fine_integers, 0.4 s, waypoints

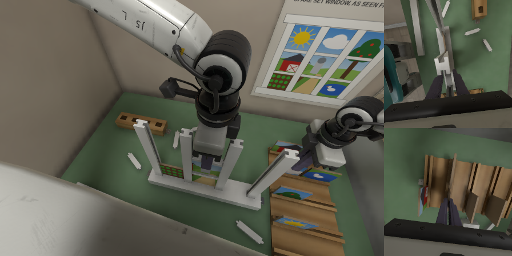R 468 -237 824, 0 0 -100, -100 -7 0, 5. L 332 44 964, 1 0 -100, 100 7 1, 31. Base. Head 18 53. Camera 140 23 1339, 57 19 -80, 31 -95 0
46768,-23729,82377,-23002,21357,-17,477,33228,4357,96404,21345,22986,42,3084,0,0,0,3153,9259

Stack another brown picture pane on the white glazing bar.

46771,-23754,86526,-22982,21367,-34,0,33823,4389,98821,21241,23069,36,3071,-1,0,0,3132,9259
